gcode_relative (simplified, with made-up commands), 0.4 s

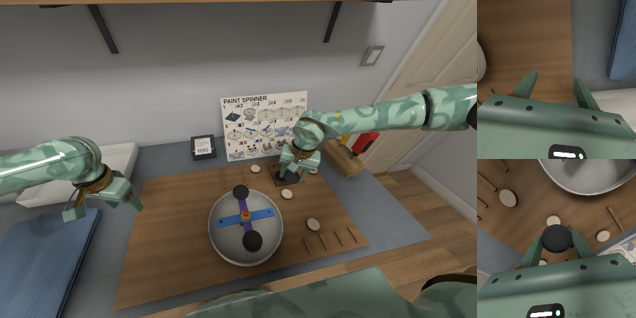R 423 -270 147, 0 0 -100, 51 86 0, 56. L 407 264 167, 0 0 -100, 35 94 0, 70. Base. Head -12 47. Camera 128 -16 603, 67 -14 -73, -20 -98 0

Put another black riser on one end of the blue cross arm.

T1 G91 G1 X-59.8 Y71.1 Z9.1 A0.3 B0.1 C7.0 S42.7
